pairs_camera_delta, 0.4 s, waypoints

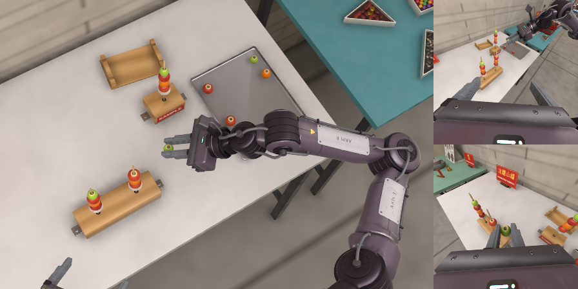R -109 8 1416, -85 8 52, 15 -91 38, 22. L -238 256 1207, 30 -49 82, 93 34 -13, 110. Base. Camera 2405, 9 -37 -92

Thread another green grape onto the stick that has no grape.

R: position x=-23 y=+23 z=-43 rotation rx=+0.1 ry=-0.7 rz=-1.9 grip=-2 | L: position x=+0 y=+0 z=+0 | base forward=+0 left=+0 turn_left=+0.0
